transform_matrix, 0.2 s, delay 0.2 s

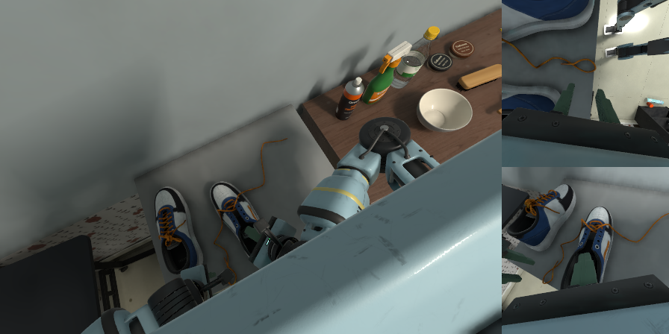R 387 -8 116, 64 28 -72, 40 -92 0, 0. L 342 156 67, -2 -8 -100, -93 36 -1, 40. Base. Camera 307 -37 744, 33 -11 -94, -59 -80 -11
right matrix: 0.660 0.398 0.637 0.387 0.287 -0.918 0.276 -0.008 0.694 0.001 -0.719 0.116; gripper: 0.000
left matrix: -0.357 -0.934 -0.022 0.342 -0.930 0.358 -0.084 0.156 0.087 -0.009 -0.996 0.067; gripper: 0.040
base: 0.000 0.000 0.000

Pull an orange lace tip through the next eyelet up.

right matrix: 0.660 0.397 0.638 0.388 0.286 -0.918 0.275 -0.008 0.695 0.001 -0.719 0.116
left matrix: -0.054 -0.998 -0.013 0.340 -0.992 0.055 -0.112 0.157 0.113 0.007 -0.994 0.066
